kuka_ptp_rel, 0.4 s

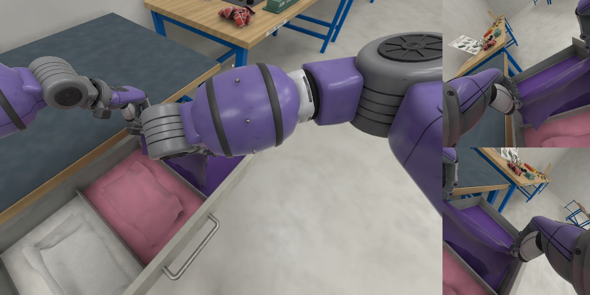R joints 112 2 -106 104 49 -98 125, 450 77 862, 1 -1 -100, 94 -35 1, 0, tips 16 43 123, 22 53 126, 3 50 125, -12 47 122. L joints 98 70 -87 107 65 -41 22, 527 265 861, 1 -1 -100, -92 40 -1, 0, tips 18 -44 122, 22 -58 125, 4 -53 123, -13 -52 122. Torso joints 407. Base. Head 6 54. Camera 167 7 1277, 58 6 -81, 10 -99 0

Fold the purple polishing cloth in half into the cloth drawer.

R: PTP_REL {A1 -2.85, A2 0.77, A3 -1.48, A4 -2.96, A5 -1.80, A6 4.18, A7 -2.19}
L: PTP_REL {A1 -0.61, A2 -2.89, A3 -2.76, A4 -3.07, A5 -2.06, A6 0.52, A7 2.08}
SET_torso({t1 0.9})
